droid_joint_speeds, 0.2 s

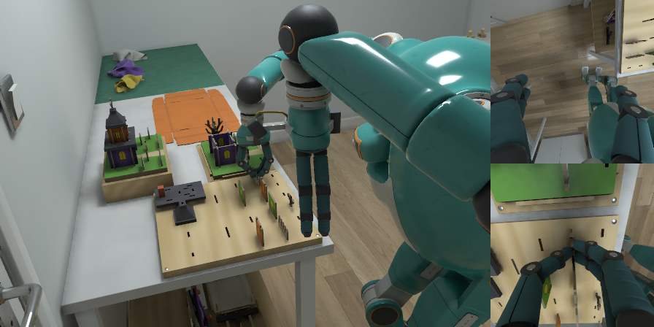R joints 78 66 -56 122 -99 92 58, 418 -189 33, 1 1 -100, -97 -24 -1, 0, tips 0 -8 145, 12 8 147, -12 9 146. L joints 91 101 -34 127 -58 107 -32, 329 308 272, 0 0 -100, 0 -100 0, 126, tips 0 75 145, 12 -74 147, -12 -74 147. Torso joints 427. Base. Camera 392 857 631, 4 -88 -48, -100 -1 -7

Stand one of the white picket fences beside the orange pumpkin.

[0.11, 0.06, 0.10, 0.04, 0.17, 0.11, 0.02, 1.00, 0.000, 0.000, 0.000, 0.000, 0.000, 0.000, 0.000, 0.000, 0.000, 0.00, 0.00, 0.00, 0.00, 0.00, 0.00, 0.00, 0.00, 0.000, 0.000, 0.000, 0.000, 0.000, 0.000, 0.000, 0.000, 0.000, 0.000, 0.000, 0.000, 0.00]
